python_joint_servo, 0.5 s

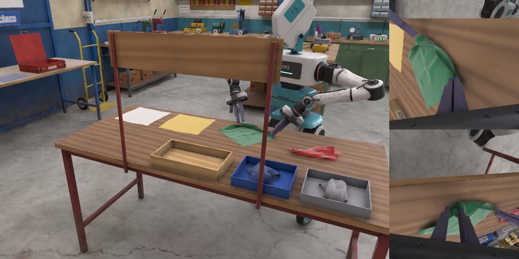R joints 91 68 -113 134 66 -36 -122, 390 -126 840, 31 53 -79, -33 84 43, 22. L joints 88 65 -111 132 64 -37 -60, 395 116 833, 31 -53 -79, -61 53 -59, 2. Torso joints 313. Base. Camera 1794 982 1523, -62 -68 -39, -74 68 0
right.servo_j([1.586, 1.186, -1.975, 2.333, 1.148, -0.632, -2.128])
right.gripper.move(0.022)
left.servo_j([1.528, 1.140, -1.929, 2.305, 1.119, -0.642, -1.045])
left.gripper.move(0.002)
torso.move(0.313)
base.move(0.000, 0.000, 0.000)

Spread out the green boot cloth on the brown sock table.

right.servo_j([1.744, 1.246, -1.915, 2.371, 1.421, -0.846, -2.230])
right.gripper.move(0.034)
left.servo_j([1.530, 1.140, -1.929, 2.305, 1.121, -0.643, -1.046])
left.gripper.move(0.005)
